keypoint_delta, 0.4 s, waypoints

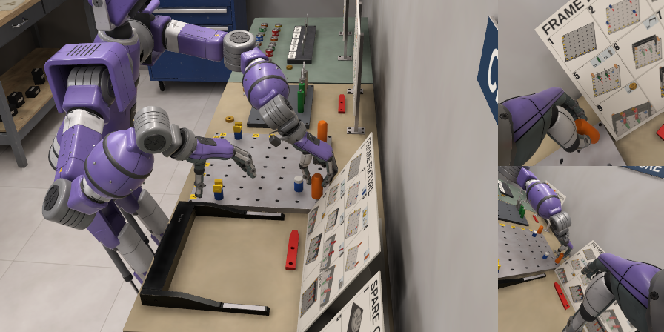R -94 680 977, 16 98 8, 88 -17 44, 96, tips 15 -12 123, 21 106 124, 4 106 125, -13 107 122. L 136 850 1200, 0 100 0, -99 0 15, 24, tips 14 -26 124, 24 -64 126, 6 -66 126, -10 -43 56. Base. Camera 924, -3 55 83, 100 6 0

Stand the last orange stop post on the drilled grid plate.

R500501500500499500500499500t500500500i500500500m500500500r500500500 L501504499514500498485500503t503486497i499509497m500505498r500500500 B500500500
